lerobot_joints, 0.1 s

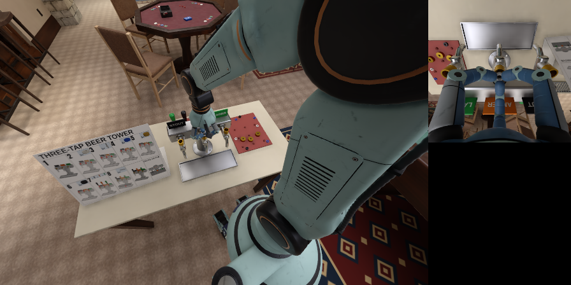R joints -7 2 123 -1 47 -40, 354 46 253, 0 0 -100, 67 74 0, 10, tips 0 -14 133, 12 5 133, -10 6 132. Torso joints 267. Base. Camera 33 176 741, 46 -26 -85, -49 -87 0
{"j1.pos": -7.2, "j2.pos": 2.2, "j3.pos": 122.7, "j4.pos": -1.1, "j5.pos": 46.7, "j6.pos": -40.1, "grip.pos": 7, "thumb_x.pos": 0.0, "thumb_y.pos": -13.7, "thumb_z.pos": 132.7, "index_x.pos": 12.0, "index_y.pos": 5.4, "index_z.pos": 132.6, "middle_x.pos": -10.3, "middle_y.pos": 6.4, "middle_z.pos": 132.1, "t1.pos": 267.0, "forward.pos": 0.0, "left.pos": 0.0, "turn_left.pos": 0.0}

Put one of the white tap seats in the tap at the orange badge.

{"j1.pos": -7.3, "j2.pos": 2.6, "j3.pos": 123.2, "j4.pos": -1.2, "j5.pos": 45.8, "j6.pos": -40.0, "grip.pos": 0, "thumb_x.pos": 0.0, "thumb_y.pos": -11.1, "thumb_z.pos": 131.0, "index_x.pos": 6.0, "index_y.pos": 3.4, "index_z.pos": 128.5, "middle_x.pos": -6.3, "middle_y.pos": 4.4, "middle_z.pos": 129.1, "t1.pos": 267.0, "forward.pos": 0.0, "left.pos": 0.0, "turn_left.pos": 0.0}
